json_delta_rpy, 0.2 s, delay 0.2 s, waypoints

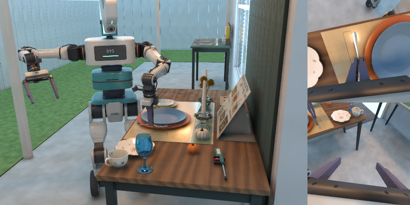R 471 -367 198, 52 33 -79, 53 -85 0, 128. L 586 201 57, -14 4 -99, -91 40 15, 6. Base. Camera 2140 33 679, -94 11 -31, 13 99 -3

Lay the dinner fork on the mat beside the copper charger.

{"right": {"position": {"x": -0.2, "y": 0.1, "z": 0.1}, "rotation": {"roll": -0.3, "pitch": -0.3, "yaw": 0.9}}, "left": {"position": {"x": 10.1, "y": -10.8, "z": -2.0}, "rotation": {"roll": -2.9, "pitch": -4.6, "yaw": 5.0}, "grip": 0.00}}
